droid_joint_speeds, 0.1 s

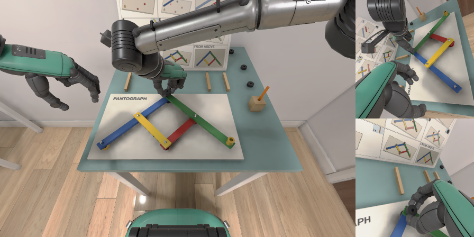R joints 122 6 -109 94 75 -94 128, 526 33 59, 2 1 -100, 76 -65 1, 16, tips 16 30 124, 23 62 125, 7 61 125, -10 43 56, -22 42 51. L joints 93 90 -66 128 111 -65 -24, 421 235 131, 0 0 -100, -49 87 0, 50, tips 15 -14 124, 24 -80 125, 6 -80 126, -10 -40 66, -21 -39 59. Torso joints 143. Base. Head 0 40. Camera 194 1 387, 57 0 -82, 0 -100 0

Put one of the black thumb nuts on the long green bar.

[-0.43, -0.43, 0.37, -1.11, 0.41, -0.97, 1.22, 0.99, 0.000, 0.000, 0.000, 0.000, 0.000, 0.000, 0.000, 0.000, 0.000, 0.000, 0.000, 0.000, 0.000, 0.000, 0.000, 0.04, 0.00, 0.04, 0.01, 0.03, -0.04, 0.02, 0.48, 0.000, 0.000, 0.000, 0.000, 0.000, 0.000, 0.000, 0.000, 0.000, 0.000, 0.000, 0.000, 0.000, 0.000, 0.000, -0.015, 0.000, 0.000, 0.00, 0.00, 0.00]
